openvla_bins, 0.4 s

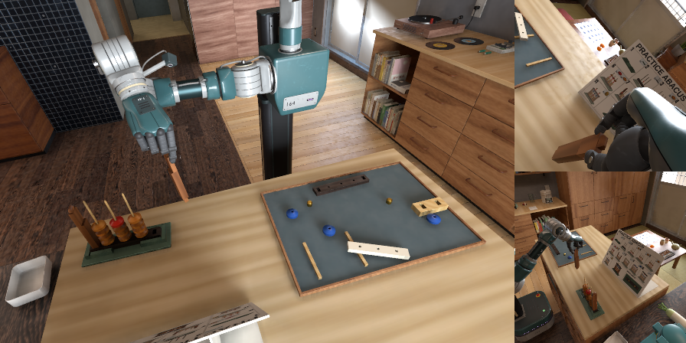R -199 -39 644, 7 78 62, 59 47 -66, 12, tips 15 28 125, 15 64 125, 7 45 63, -10 43 56, -22 41 51. Base. Camera 1444, -6 -77 -64

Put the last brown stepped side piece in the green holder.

81 164 151 132 170 161 0 127 123 129 127 133 129 127 128 129 128 127 129 128 128 128 128 128 128
